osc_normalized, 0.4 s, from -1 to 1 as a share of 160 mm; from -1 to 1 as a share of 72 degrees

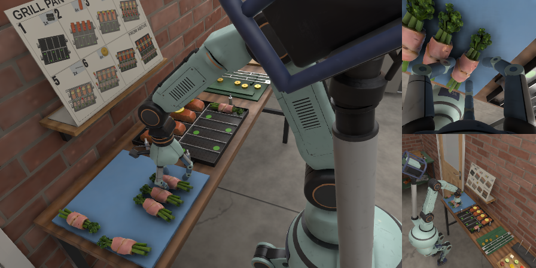R 393 23 37, 0 0 -100, -8 -100 0, 58, tips 0 -37 147, 32 18 146, -32 19 146. Base. Camera 24 550 692, 34 -71 -62, -93 -36 -10

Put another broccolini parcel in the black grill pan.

[0.000, 0.000, -0.003, 0.000, 0.000, 0.000, 0.29, 0.000, 0.034, 0.004, -0.021, -0.007, 0.006, 0.017, -0.014, 0.006, 0.000, 0.000, 0.000]
